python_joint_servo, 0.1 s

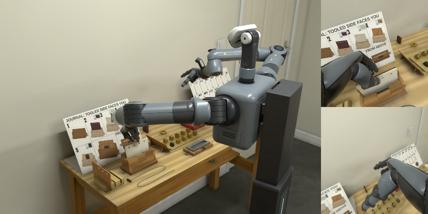R joints -16 102 29 138 -129 68 -42, 501 -266 402, 67 35 -65, 48 -88 3, 71, tips 17 -13 122, 29 105 124, 6 43 75, -13 40 67. L joints 76 56 -94 85 -88 27 -142, 595 52 157, -17 -34 -93, -97 23 9, 16, tips 16 -31 124, 25 -63 125, 6 -63 125, -13 -40 66. Torso joints 723. Base. Camera -459 1385 1058, 51 -76 -39, -83 -56 1
right.servo_j([-0.274, 1.789, 0.511, 2.405, -2.243, 1.193, -0.730])
right.gripper.move(0.071)
right.move_thumb(0.017, -0.013, 0.122)
right.move_index(0.029, 0.105, 0.124)
right.move_middle(0.006, 0.043, 0.075)
right.move_ring(-0.013, 0.040, 0.067)
left.servo_j([1.322, 0.980, -1.638, 1.476, -1.540, 0.468, -2.471])
left.gripper.move(0.016)
left.move_thumb(0.016, -0.031, 0.124)
left.move_index(0.025, -0.063, 0.125)
left.move_middle(0.006, -0.063, 0.125)
left.move_ring(-0.013, -0.040, 0.066)
torso.move(0.723)
base.move(0.000, 0.000, 0.000)

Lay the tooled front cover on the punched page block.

right.servo_j([-0.275, 1.784, 0.513, 2.407, -2.245, 1.195, -0.733])
right.move_index(0.029, 0.105, 0.123)
right.move_middle(0.006, 0.044, 0.076)
left.servo_j([1.345, 0.996, -1.628, 1.491, -1.534, 0.494, -2.459])
left.move_thumb(0.016, -0.030, 0.124)
